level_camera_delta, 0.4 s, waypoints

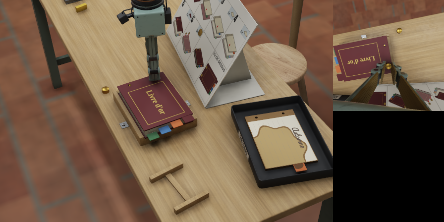R -92 1042 1296, 0 100 0, -9 0 100, 21. Camera 1130, -3 68 73, 100 5 0

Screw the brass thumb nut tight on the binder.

R500500500500500500511
